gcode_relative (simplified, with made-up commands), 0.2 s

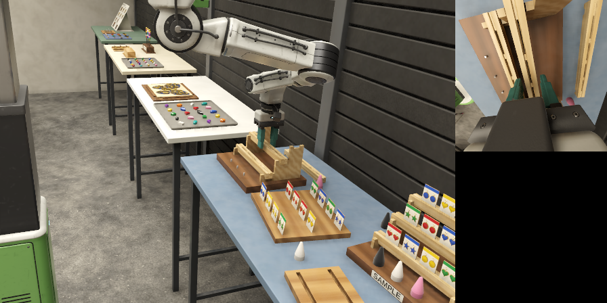R 725 251 107, 0 1 -100, 100 -1 0, 38. Base. Camera 50 -1043 671, 35 86 -38, 93 -36 5

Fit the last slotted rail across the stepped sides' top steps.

G91 G1 X4.6 Y-0.8 Z21.7
